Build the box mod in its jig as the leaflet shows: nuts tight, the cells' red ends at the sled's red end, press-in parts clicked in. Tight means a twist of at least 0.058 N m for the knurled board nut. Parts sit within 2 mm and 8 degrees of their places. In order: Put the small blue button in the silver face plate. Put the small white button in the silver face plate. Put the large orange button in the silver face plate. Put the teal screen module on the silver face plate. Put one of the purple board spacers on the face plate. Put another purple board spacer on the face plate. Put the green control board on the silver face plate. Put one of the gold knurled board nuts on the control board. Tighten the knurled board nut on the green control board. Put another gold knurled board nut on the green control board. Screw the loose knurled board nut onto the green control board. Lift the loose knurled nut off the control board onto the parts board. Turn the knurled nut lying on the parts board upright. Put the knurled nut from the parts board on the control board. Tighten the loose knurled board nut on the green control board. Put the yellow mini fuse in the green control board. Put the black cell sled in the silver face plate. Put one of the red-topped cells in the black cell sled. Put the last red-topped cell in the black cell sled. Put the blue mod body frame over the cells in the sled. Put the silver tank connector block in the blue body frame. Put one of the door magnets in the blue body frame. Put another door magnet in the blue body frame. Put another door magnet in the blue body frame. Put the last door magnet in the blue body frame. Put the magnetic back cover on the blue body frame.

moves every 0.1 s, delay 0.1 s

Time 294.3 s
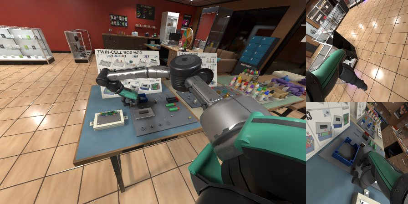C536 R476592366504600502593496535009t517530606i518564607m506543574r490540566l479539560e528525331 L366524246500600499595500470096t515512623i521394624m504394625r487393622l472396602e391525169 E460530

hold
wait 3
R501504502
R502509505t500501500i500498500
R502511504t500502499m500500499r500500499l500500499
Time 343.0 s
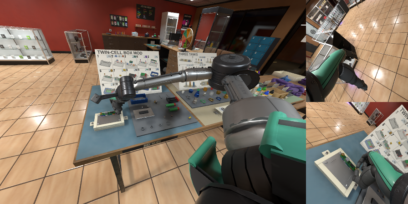C536 R460588347496600503438495578003t518534606i518560608m507544572r490541565l479540558e561521330 L365524246500600499595500470096t515512623i521394624m504394625r487393622l472396602e391525169 E460530

Rt491501500i508498500
Rt492502500i508496500
Rt496503500i504495499
Rt501505500i499494499
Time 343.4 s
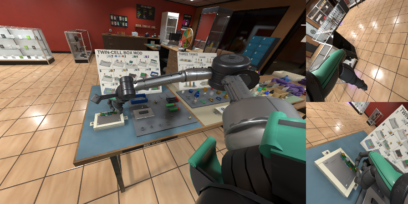C536 R460588347496600504438494578002t509535606i527558608m507544572r490541565l479540558e562521330 L366524246500600499595500470096t515512623i521394624m504394625r487393622l472396602e391525169 E460530

Rt504506499i495492498
Rt505505499
hold
Rt504502499
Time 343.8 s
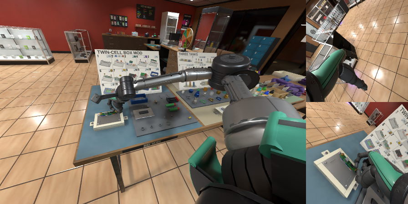C536 R460588347496600504438494578000t511539606i525553608m507544572r490541565l479540558e561521330 L365524246500600499595500470096t515512623i521394624m504394625r487393622l472396602e391525169 E460530

Ri497497497
Rt506502498
Rt506502498i497497497
Rt506502498i497496498
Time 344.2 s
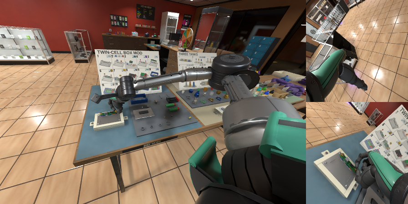C536 R460588347496600503438495578000t512538606i523555608m507544572r490541565l479540558e561521330 L365524246500600499595500470096t515512623i521394624m504394625r487393622l472396602e391525169 E460530

Rt506503498
hold
Rt503499500i499500500
Rt502498500i499502500
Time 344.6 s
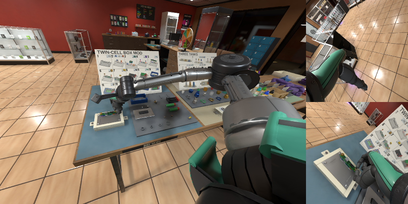C536 R460588347496600504438494578000t517537606i519555608m507544572r490541565l479540558e561521330 L366524246500600499595500470096t515512623i521394624m504394625r487393622l472396602e391525169 E460530

Rt502497499i499505499
Rt500497499i501504499
Rt496498500i504502500
Rt492500500i507499500
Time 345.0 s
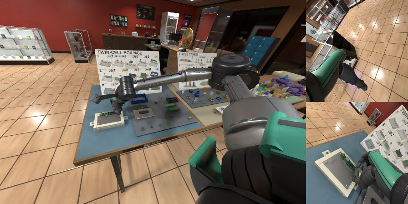C536 R460588347496600503438495578003t518534605i518559607m507544572r490541565l479540558e561521330 L365524246500600499595500470096t515512623i521394624m504394625r487393622l472396602e391525169 E460530

Rt491502500i508497500
Ri505496500
Rt499504500i501495500
Rt503506500i497494499
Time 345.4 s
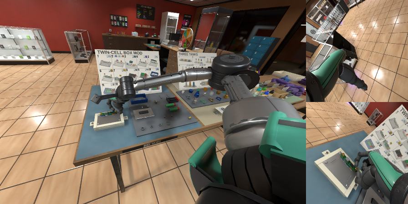C536 R460588347496600503438495578001t509535605i527557608m507544572r490541565l479540558e561521330 L365524246500600499595500470096t515512623i521394624m504394625r487393622l472396602e391525169 E460530

Rt505507499i496493498
Rt504504499
Rt504503499i497496498
Rt504503498
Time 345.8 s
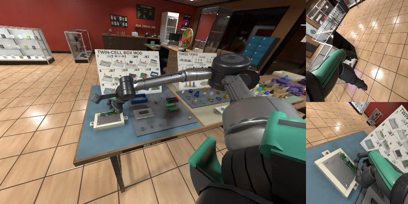C536 R460588347495600504438494578000t511538606i526553608m507544572r490541565l479540558e561521330 L366524246500600499595500470096t515512623i521394624m504394625r487393622l472396602e391525169 E460530

Rt505503498i496497497
Rt506503498
Ri496496497
Rt505504498
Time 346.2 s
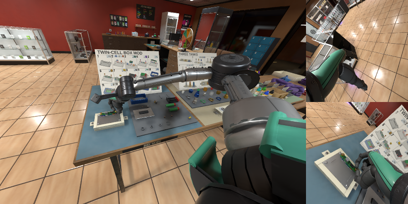C536 R460588347496600503438494578000t514537606i522555608m507544572r490541565l479540558e561521330 L366524246500600499595500470096t515512623i521394624m504394625r487393622l472396602e391525169 E460530

Ri498496498
Rt504504498
Rt502499500i499501500
Rt502498499i499504500
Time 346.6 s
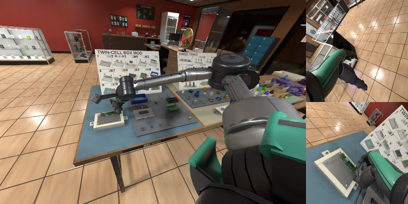C536 R460588347496600503438494578000t517536606i519555608m507544572r490541565l479540558e561521330 L366524246500600499595500470096t515512623i521394624m504394625r487393622l472396602e391525169 E460530

Rt501497499i499505500
Rt498498500i502504500
Rt494499500i506500500
Rt491501501i509497500
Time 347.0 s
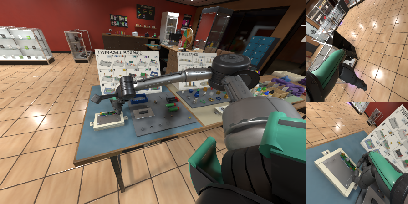C536 R460589347496600503438495578004t517534605i519560608m507544572r490541565l479540558e561521330 L365524246500600499595500470096t515512623i521394624m504394625r487393622l472396602e391525169 E460530

Rt492502500i507496500
Rt496503500i502496499
Rt502505499i498494498
Rt504507499i495492498
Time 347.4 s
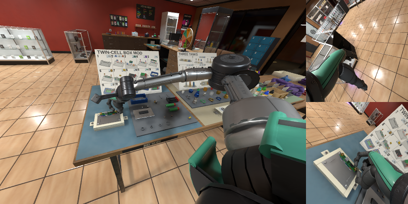C536 R460588347496600504438495578000t509535606i528557608m507544572r490541565l479540558e561521330 L366524246500600499595500470096t515512623i521394624m504394625r487393622l472396602e391525169 E460530

Rt505505499
hold
Rt505503498
Ri497496497
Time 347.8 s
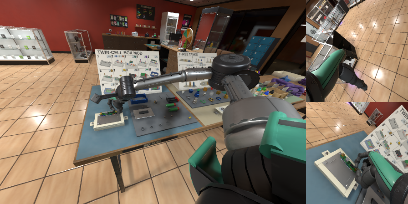C536 R460588347496600504438494578000t511538606i524554609m507544572r490541565l479540558e562521330 L366524246500600499595500470096t515512623i521394624m504394625r487393622l472396602e391525169 E460530

Rt505503498
Rt505503497i496497497
Rt505504497
Rt505504498
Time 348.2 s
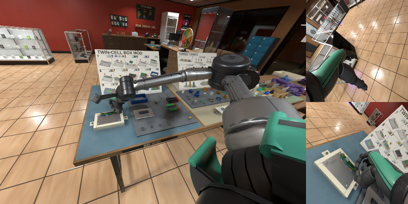C536 R460588347496600503438495578000t514537606i521555608m507544572r490541565l479540558e561521330 L365524246500600499595500470096t515512623i521394624m504394625r487393622l472396602e391525169 E460530

Rt505504498
Rt503499500i499500500
Rt502498499i499503500
Rt501497499i499505500
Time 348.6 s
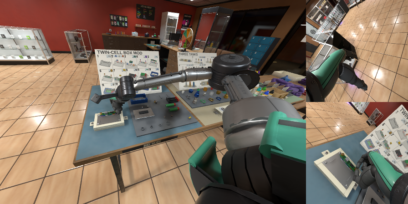C536 R460588347496600503438495578000t517536606i519556608m507544572r490541565l479540558e561521330 L366524246500600499595500470096t515512623i521394624m504394625r487393622l472396602e391525169 E460530

Rt499498500i501504500
Rt495499500i504501500
Rt492501500i508498500
Rt491502500i508496500
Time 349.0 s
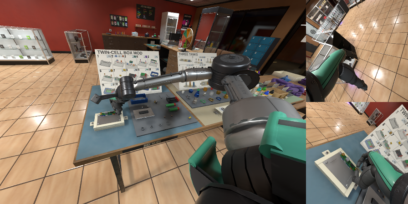C536 R460589347496600503438495578004t517534605i520560608m507544572r490541565l479540558e561521330 L366524246500600499595500470096t515512623i521394624m504394625r487393622l472396602e391525169 E460530

Ri505496500
Rt500504500i500495499
Rt504506499i496493498
Rt505507499i495493498
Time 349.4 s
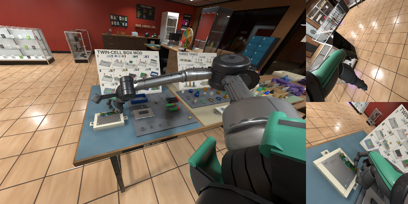C536 R460588347496600503438495578000t509536605i528556608m507544572r490541565l479540558e561521330 L366524246500600499595500470096t515512623i521394624m504394625r487393622l472396602e391525169 E460530

Rt504504500
Rt504503499i497496498
Rt505502498
Rt505502498i497496497
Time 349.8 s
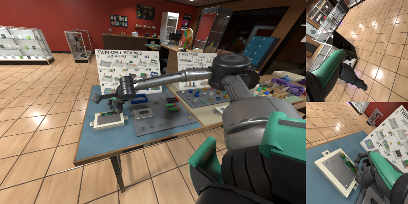C536 R460588347496600503438494578000t511538606i524554609m507544572r490541565l479540558e561521330 L366524246500600499595500470096t515512623i521394624m504394625r487393622l472396602e391525169 E460530

Rt506503498i497496497
Rt506503498i497496497
Rt506504498i497496498
hold
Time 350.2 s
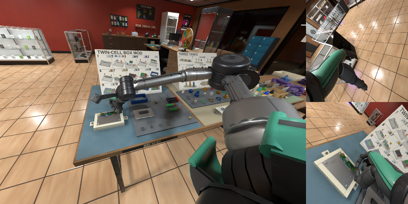C536 R460588347496600503438495578000t514537606i521555608m507544572r490541565l479540558e562521330 L366524246500600499595500470096t515512623i521394624m504394625r487393622l472396602e391525169 E460530

Rt504504498
Rt502498500i500502500
Rt502497499i499505499
Rt501497499i500505499
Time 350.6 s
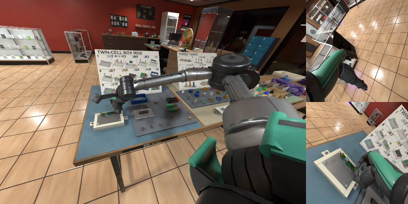C536 R460588347496600503438494578000t517536606i519556608m507544572r490541565l479540558e561521330 L365524246500600499595500470096t515512623i521394624m504394625r487393622l472396602e391525169 E460530

Rt497498500i503503500
Rt493500500i507499500
Rt490501500i508497500
Rt493502500i506496500
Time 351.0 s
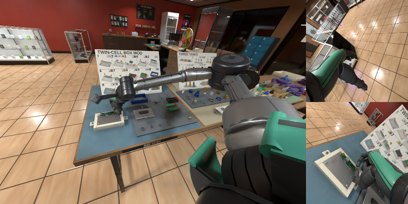C536 R460588347496600503438495578004t515534605i522560608m507544572r490541565l479540558e561521330 L366524246500600499595500470096t515512623i521394624m504394625r487393622l472396602e391525169 E460530

Rt497503500i501495500
Rt502506500i497494499
Rt505507499i496493498
Rt505505499
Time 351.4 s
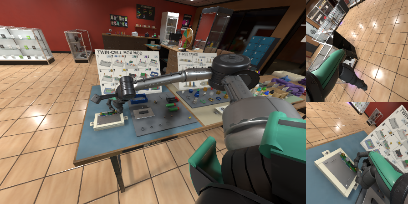C536 R460588347496600503438495578000t509537605i526554608m507544572r490541565l479540558e561521330 L366524246500600499595500470096t515512623i521394624m504394625r487393622l472396602e391525169 E460530

Rt505503499
Ri497497498
Rt505503498i496497498
Rt506503498
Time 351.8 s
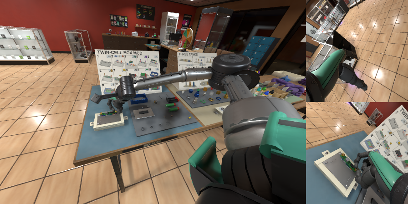C536 R460588347496600504438494578000t512537606i524554608m507544572r490541565l479540558e561521330 L365524246500600499595500470096t515512623i521394624m504394625r487393622l472396602e391525169 E460530

Ri497496497
Rt505504497i497496497
Rt505504497
hold
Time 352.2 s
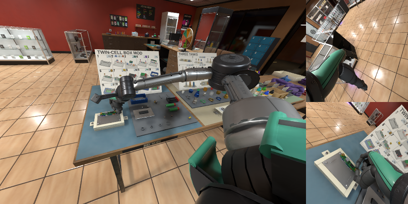C536 R460588347496600503438494578000t516536606i519556608m507544572r490541565l479540558e561521330 L366524246500600499595500470096t515512623i521394624m504394625r487393622l472396602e391525169 E460530

Rt502499500i500501500
Rt502498500i500504500
Rt501497500i499505500
Rt498498500i501503500
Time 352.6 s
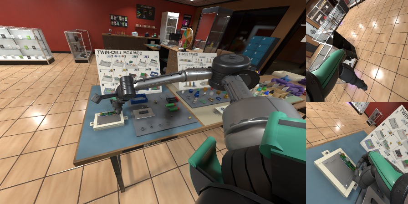C536 R460588347496600503438495578001t519535606i519558608m507544572r490541565l479540558e561521330 L365524246500600499595500470096t515512623i521394624m504394625r487393622l472396602e391525169 E460530

Rt494499500i505500500
Rt491501500i508498500
Rt491502500i507497500
Rt496503500i504496500
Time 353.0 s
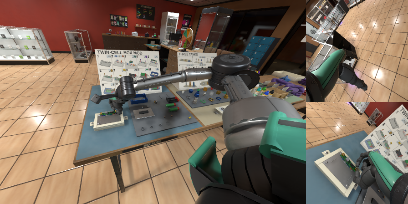C536 R460588347496600503438495578003t513534606i523559608m507544572r490541565l479540558e561521330 L366524246500600499595500470096t515512623i521394624m504394625r487393622l472396602e391525169 E460530

Rt501505499i499494499
Rt504506499i496492498
Rt505505499
Ri497496498
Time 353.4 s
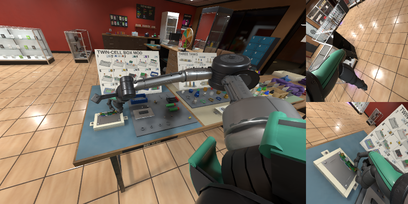C536 R460588347496600503438494578000t510539605i525553608m507544572r490541565l479540558e561521330 L365524246500600499595500470096t515512623i521394624m504394625r487393622l472396602e391525169 E460530

Rt504502499
Rt505502499
Rt505502498i497496497
Rt506502498i496497497
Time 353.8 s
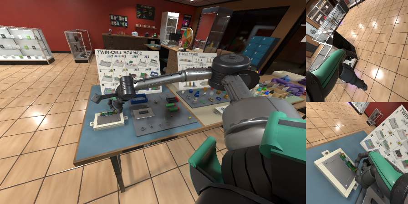C536 R460588347496600503438494578000t511538606i524554609m507544572r490541565l479540558e561521330 L366524246500600499595500470096t515512623i521394624m504394625r487393622l472396602e391525169 E460530

Rt506503498
Rt506503498i498496498
Rt505504498
Rt503499500i499500500
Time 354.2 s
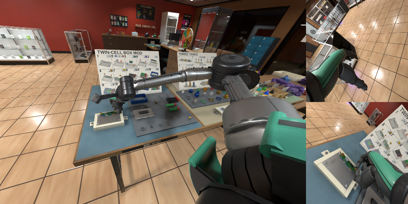C536 R460588347496600503438495578000t515537606i520556608m507544572r490541565l479540558e562521330 L366524246500600499595500470096t515512623i521394624m504394625r487393622l472396602e391525169 E460530

Rt502498500i499502500
Rt502497500i499505500
Rt500497500i501504500
Rt496498500i504502500
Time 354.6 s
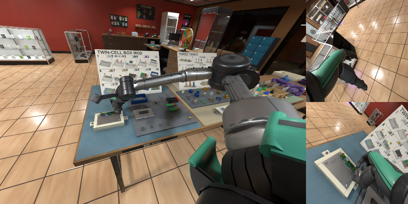C536 R460588347496600503438495578002t519534606i518559608m507544572r490541565l479540558e561521330 L365524246500600499595500470096t515512623i521394624m504394625r487393622l472396602e391525169 E460530

Rt492500500i507499500
Rt491502500i508497499
Ri505496499
Rt498504499i500495499
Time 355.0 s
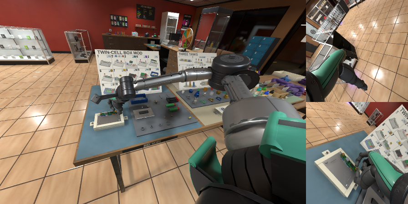C536 R460588347496600504438495578002t510534606i527558608m507544572r490541565l479540558e562521330 L366524246500600499595500470096t515512623i521394624m504394625r487393622l472396602e391525169 E460530

Rt503506499i497493499
Rt504507499i495492498
Rt505504499i497495498
Ri497496498
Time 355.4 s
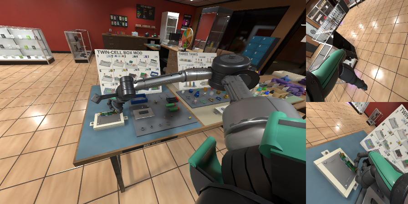C536 R460588347496600503438495578000t511539605i525553608m507544572r490541565l479540558e561521330 L365524246500600499595500470096t515512623i521394624m504394625r487393622l472396602e391525169 E460530

Ri497496498
Rt505502499i497497498
Rt505502498i497497497
Rt506502498
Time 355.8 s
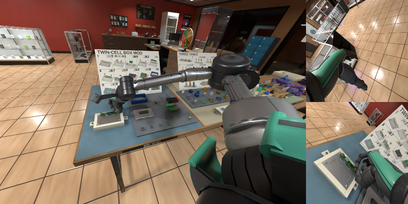C536 R460588347496600504438494578000t512538606i522555609m507544572r490541565l479540558e561521330 L366524246500600499595500470096t515512623i521394624m504394625r487393622l472396602e391525169 E460530

Rt506503498i498496497
Rt506504498i499496498
hold
Rt502498500i499501500
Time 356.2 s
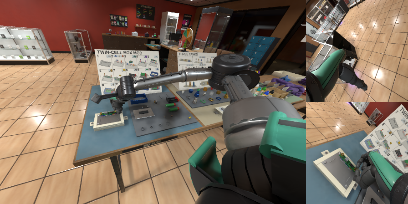C536 R460588347496600503438495578000t517537606i519555608m507544572r490541565l479540558e562521330 L366524246500600499595500470096t515512623i521394624m504394625r487393622l472396602e391525169 E460530

Rt502497500i499504500
Rt501496500i499505500
Rt498498500i502503500
Rt494500500i506500500
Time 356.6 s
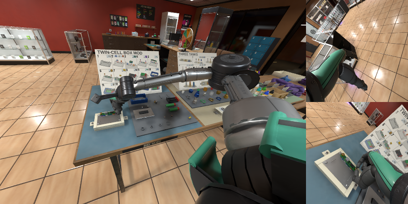C536 R460588347496600503438495578003t518534606i518559608m507544572r490541565l479540558e561521330 L365524246500600499595500470096t515512623i521394624m504394625r487393622l472396602e391525169 E460530

Rt491501500i508497500
Rt492502500i507496499
Rt496503500i502496499
Rt501505499i498494498
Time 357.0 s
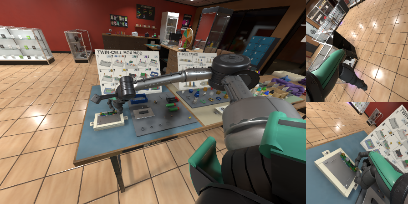C536 R460588347496600504438494578002t510535606i526558608m507544572r490541565l479540558e561521330 L366524246500600499595500470096t515512623i521394624m504394625r487393622l472396602e391525169 E460530

Rt505507499i496492498
Rt505505499
Ri497496499
Rt505503499
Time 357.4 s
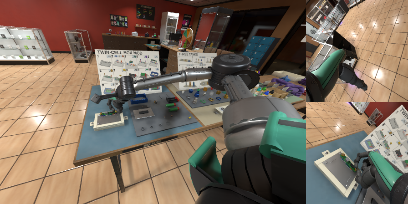C536 R460588347496600504438494578000t510539606i526553608m507544572r490541565l479540558e561521330 L366524246500600499595500470096t515512623i521394624m504394625r487393622l472396602e391525169 E460530

Rt505503498i496497497
Rt506503498
Ri497496497
Rt506504498i498496498
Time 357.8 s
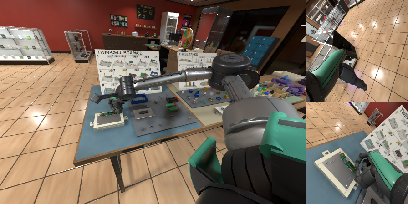C536 R460588347496600503438494578000t513537606i522555608m507544572r490541565l479540558e561521330 L365524246500600499595500470096t515512623i521394624m504394625r487393622l472396602e391525169 E460530

Ri498496498
Rt505504497
Rt503499499i499500500
Rt502498499i499503500
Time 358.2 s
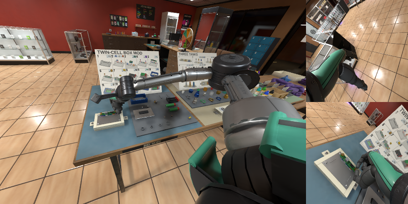C536 R460588347496600503438494578000t516536607i519556608m507544572r490541565l479540558e561521330 L366524246500600499595500470096t515512623i521394624m504394625r487393622l472396602e391525169 E460530

Rt502497499i499505500
Rt499498500i501504500
Rt495499500i504501500
Rt491501500i507498500
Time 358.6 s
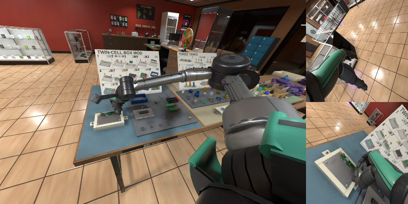C536 R460589347496600503438495578004t518534605i519560608m507544572r490541565l479540558e561521330 L365524246500600499595500470096t515512623i521394624m504394625r487393622l472396602e391525169 E460530

Rt491502500i508497500
Rt495502500i505496499
Rt500504500i500495499
Rt503506499i496493498
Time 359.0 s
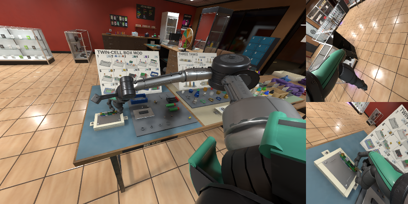C536 R460588348496600504438494578000t509536606i528557608m507544572r490541565l479540558e562521330 L366524246500600499595500470096t515512623i521394624m504394625r487393622l472396602e391525169 E460530

Rt504506499i495493498
Rt504503499
Ri498496498
Rt505503499i498496498
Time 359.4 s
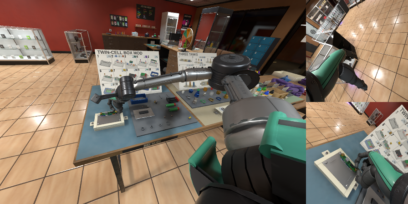C536 R460588347496600504438494578000t510539606i524554608m507544572r490541565l479540558e562521330 L366524246500600499595500470096t515512623i521394624m504394625r487393622l472396602e391525169 E460530

Rt505503498i497496497
Rt506503498i497497498
Rt506503498i497496498
Rt506503498
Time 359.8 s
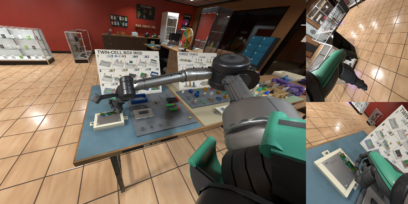C536 R460588347496600503438495578000t512537606i522555608m507544572r490541565l479540558e561521330 L365524246500600499595500470096t515512623i521394624m504394625r487393622l472396602e391525169 E460530

Rt506504498i498496498
hold
Rt503498499i499502499
Rt502497499i499505500
